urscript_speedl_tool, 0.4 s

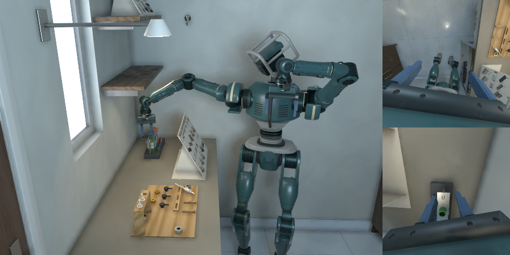R -284 705 1868, 0 100 0, -97 0 -23, 42. L 392 422 1365, 0 100 0, -95 0 33, 110. Base. Camera 1683, 0 34 94, 100 1 0

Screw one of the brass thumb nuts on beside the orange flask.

speedl(in_tool([0.272, 0.009, 0.012, 0.00, 0.00, -0.49]), a=5) # right
rq_move(157) # right
speedl(in_tool([0.000, 0.000, 0.000, 0.00, 0.00, 0.00]), a=5) # left
rq_move(0) # left
set_base([0.000, 0.000, 0.000])
